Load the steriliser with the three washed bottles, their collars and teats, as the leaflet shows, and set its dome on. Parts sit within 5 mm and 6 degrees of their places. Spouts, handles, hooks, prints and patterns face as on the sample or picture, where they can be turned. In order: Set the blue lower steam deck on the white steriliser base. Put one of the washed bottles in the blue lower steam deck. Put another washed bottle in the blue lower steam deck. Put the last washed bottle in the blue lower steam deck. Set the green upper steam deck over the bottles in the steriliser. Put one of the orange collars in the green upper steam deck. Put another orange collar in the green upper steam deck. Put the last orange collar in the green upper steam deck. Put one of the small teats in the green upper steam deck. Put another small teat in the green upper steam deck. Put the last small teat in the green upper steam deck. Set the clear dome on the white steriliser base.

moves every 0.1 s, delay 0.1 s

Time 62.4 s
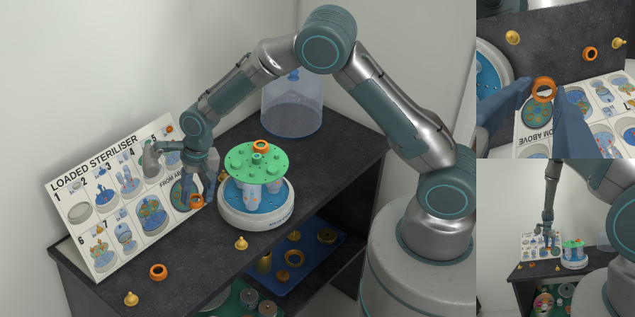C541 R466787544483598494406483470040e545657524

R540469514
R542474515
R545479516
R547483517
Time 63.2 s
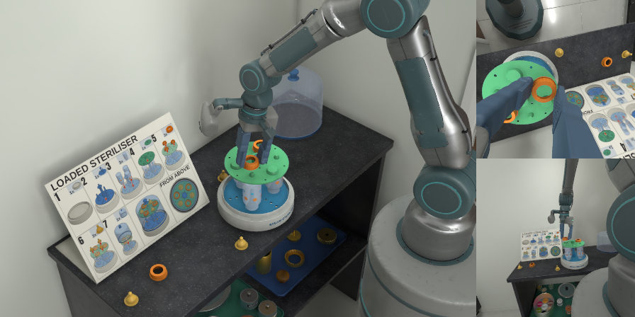C541 R503769557484599495406484470040e574640523

R527513509
R513514505
R504511501
hold
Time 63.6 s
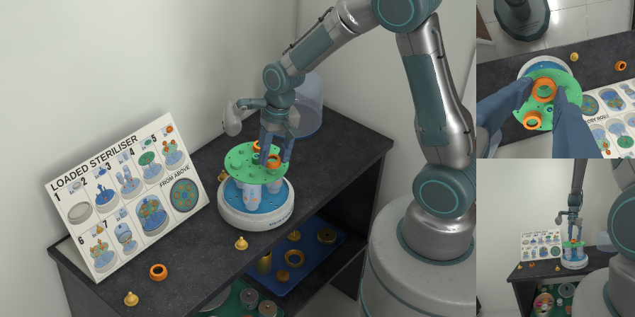C541 R512775561485599495406484470040e574641526

R501500499
hold
hold
hold
R501499499
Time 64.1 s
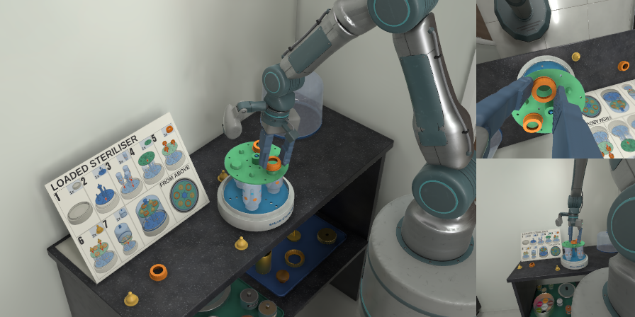C541 R512776561485599495406485470040e574641526

hold
R501499498
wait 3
R500503500500501500500
R500507500
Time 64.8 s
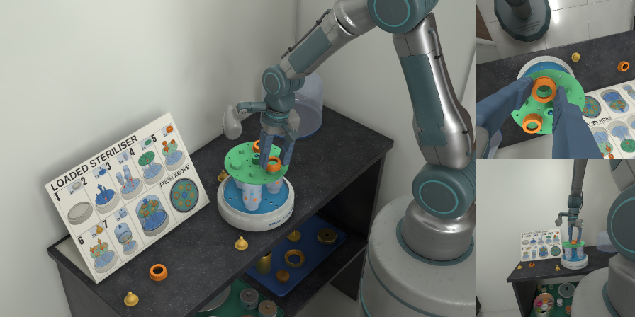C541 R512776561485599495406485470040e573641526

R500509500
R501508500
R501505499
R501503499
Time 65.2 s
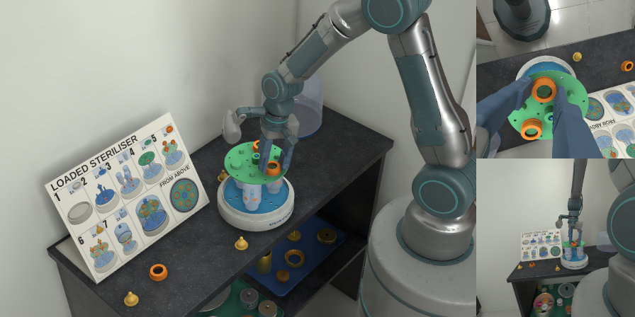C541 R512780561486599495406485471040e571643528

hold
hold
hold
hold
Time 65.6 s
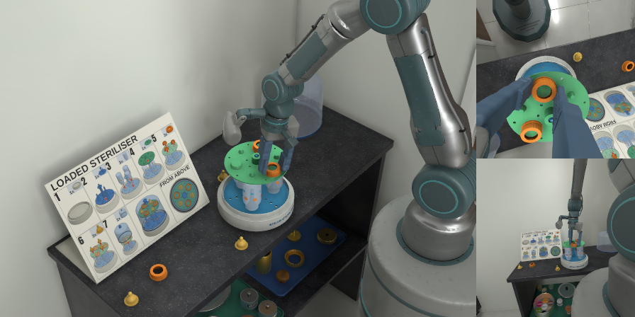C541 R512780561485599495406485471040e571643528

R501499500499500500508
hold
hold
hold
hold
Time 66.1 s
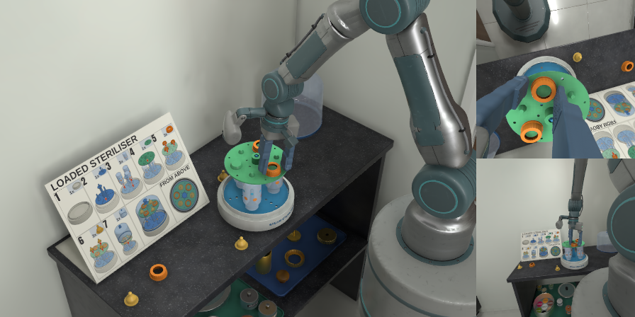C541 R512780561486599494406484471048e571643528

hold
R499495498
R497487497
R490480491501496500500
R480477483500491500500
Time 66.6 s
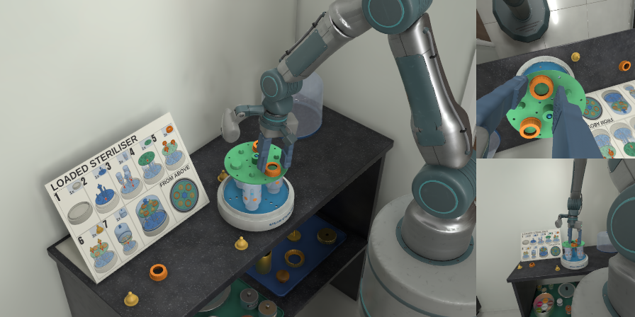C541 R510776559486599494406485469048e572642526

R470482475500486500503
R463493469500484501500
R460503466499483501504
R460509467499482501500
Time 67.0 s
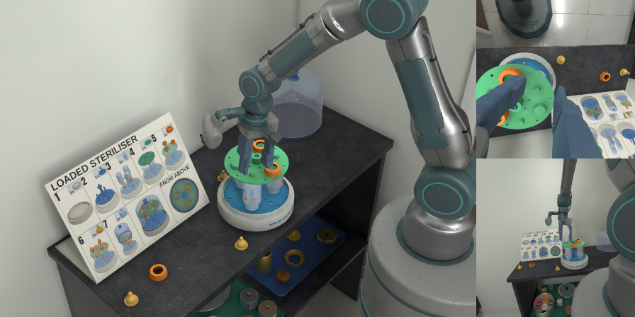C541 R495772547487599491416485449052e566643522

R461513468499482501500
R463515467499482501500
R463516467499483501500
R463518468499483501500
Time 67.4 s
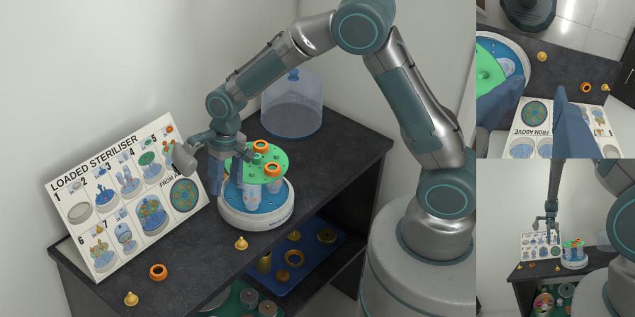C541 R478779533490599488432484428052e552650519

R463520469499483501500
R464521470499483501500
R464522471499484501500
R465524471499484501500
